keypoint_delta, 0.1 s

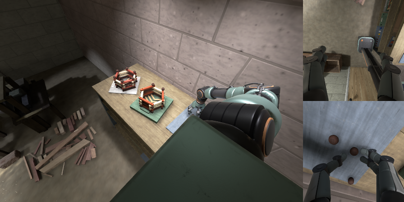R 331 766 512, 0 100 0, -96 0 27, 32, tips 0 -25 145, 12 24 147, -12 24 147. L -481 241 -94, 0 100 0, 71 0 71, 126, tips 0 75 145, 12 -74 147, -12 -74 147. Base. Head -45 50. Camera 1683, 0 77 64, 100 0 0

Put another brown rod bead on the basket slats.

R501510500497500502505500499t500502500i500498500m500498500 L499500500 B500500500 E501500
